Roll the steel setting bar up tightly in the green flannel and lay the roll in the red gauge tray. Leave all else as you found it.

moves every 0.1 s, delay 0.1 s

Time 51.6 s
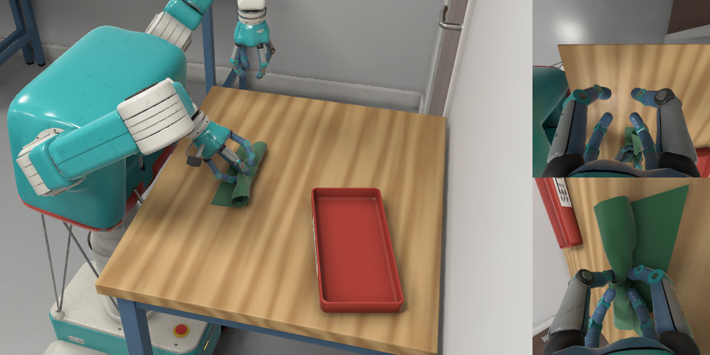C539 R492707504569570483468550580026t500482622i521500623m500521624r481500622e460637449 L496687574500600500586500552041t500527623i527500623m500473623r473500623e488631645

R499500500t500504497i489500494m500489493r509500495
R498499500t500492500i504500499m500503498r494500500
R498497500500500502500t500485501i512500500m500512499r486500501
R500494500502500512500t500485501i514500500m500513500r485500501
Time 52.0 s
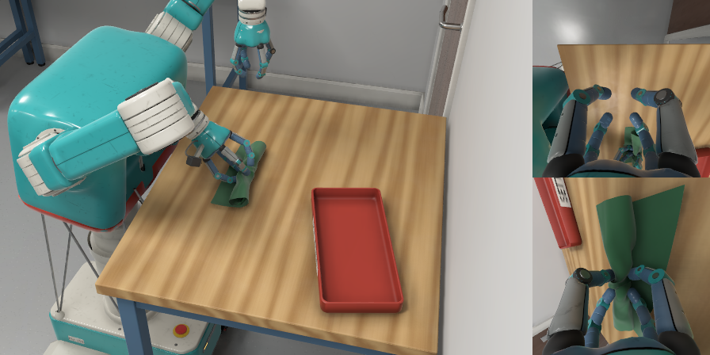C539 R491707504568571483467550580036t500475622i524500623m500524622r476500622e460637448 L496687574500600500586500552041t500527623i527500623m500473623r473500623e488631645

R502492500506501523500t500491501i511500501m500512501r489500501
R505493498508501534500t500497500i504500500m500505500r496500500
R508494498510500540500m500501500
R510496499511500543500t500501500
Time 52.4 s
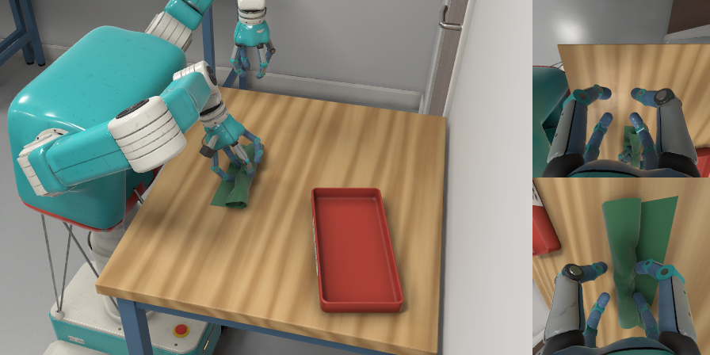C539 R493705503527596493451520585055t500466623i533500623m500534623r466500623e459642439 L496687574500600500586500552041t500527623i527500623m500473623r473500623e488631645

R509500498511500542500
R506503499510500537500
R502504500507499529500
R500502500504499516500
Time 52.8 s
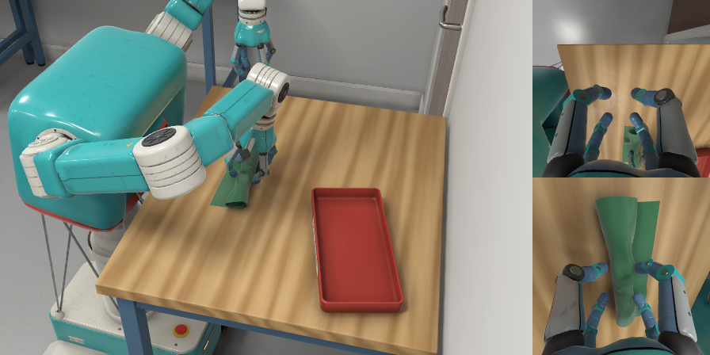C539 R494707503472596507451479585053t500467623i533500623m500534623r467500623e467654441 L496687573500600500586500552041t500527623i527500623m500473623r473500623e488631645

R499500500501500505500
hold
hold
R497501501t500504500i496500500m500496500r504500500
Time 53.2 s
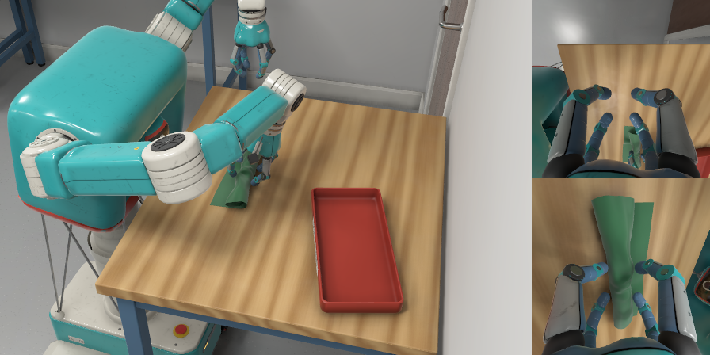C539 R494707503467594508452476584053t500467623i533500623m500534623r467500623e468656441 L496687574500600500586500552041t500527623i527500623m500473623r473500623e488631645

R494503502500500500500t500512500i488500500m500488500r511500500
R495502501t500512500i488500500r511500500
Rt500512500i488500500m500488500r512500500
Rt500505500i494500500m500490500r511500500
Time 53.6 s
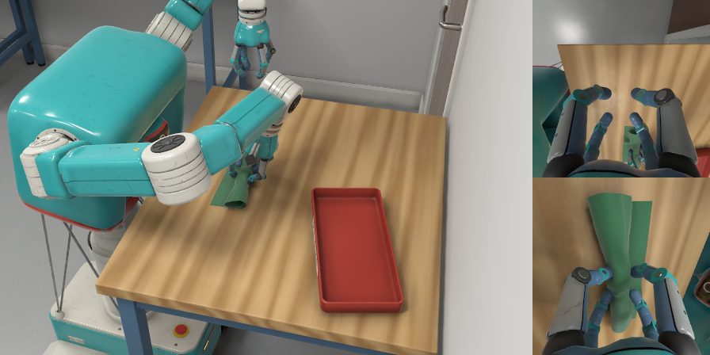C539 R493708503467594508452476584032t500478624i523500624m500523623r477500623e468656441 L496687573500600500586500552041t500527623i527500623m500473623r473500623e488631645

Rt500504500i494500500m500495500r505500500
Rt500501499i492500499m500495499r507500499
R499500500499500498500t500509496i488500495m500489495r510500495
R500499500497500489500t500514494i481500491m500481492r518500492
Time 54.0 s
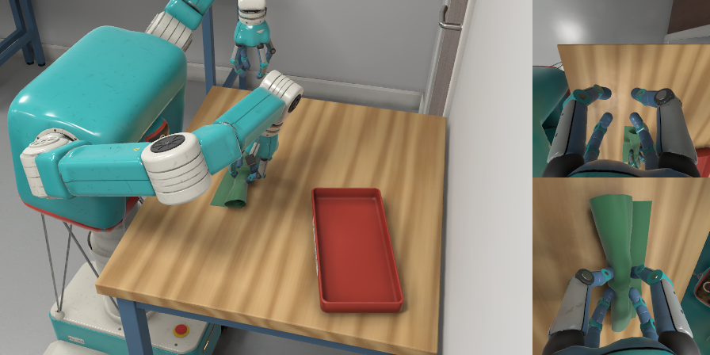C539 R493708503468594508452477584031t500478624i522500625m500522625r478500625e468656441 L496687573500600500586500552041t500527623i527500623m500473623r473500623e488631645

R500497500494500477500t500518492i476500487m500476488r523500488
R498497501492500466500
R495497501490500459500t500512495i483500493m500484493r516500493
R494499501489500457500i484500493m500484493
